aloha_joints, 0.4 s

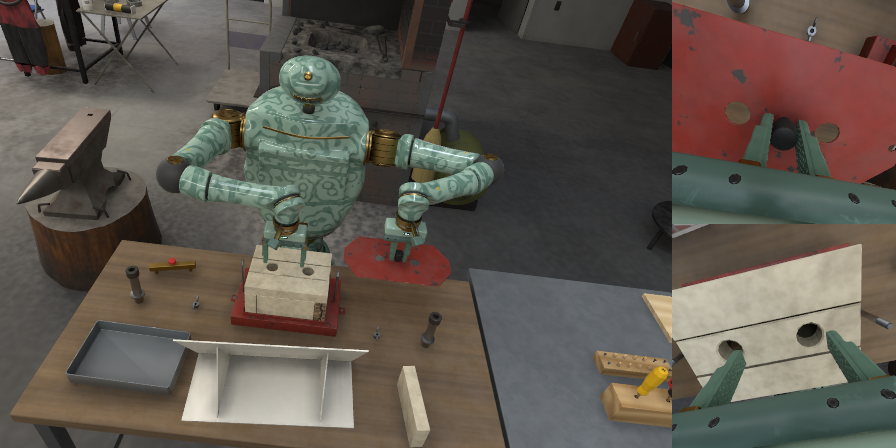R joints 104 16 -96 109 125 -102 123, 405 -15 193, 0 -1 -100, 1 -100 1, 92. L joints 119 76 -106 134 128 -107 92, 361 309 217, 1 0 -100, 1 -100 0, 25. Torso joints 286. Base. Camera 1342 89 1108, -78 2 -63, -6 99 10
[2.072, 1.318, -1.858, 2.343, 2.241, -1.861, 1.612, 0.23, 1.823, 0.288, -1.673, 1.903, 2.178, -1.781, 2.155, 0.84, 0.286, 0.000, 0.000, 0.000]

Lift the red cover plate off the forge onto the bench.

[1.935, 1.478, -1.915, 2.299, 2.016, -1.744, 1.377, 0.14, 1.798, 0.228, -1.676, 1.864, 2.149, -1.766, 2.174, 0.84, 0.287, 0.000, 0.000, 0.000]
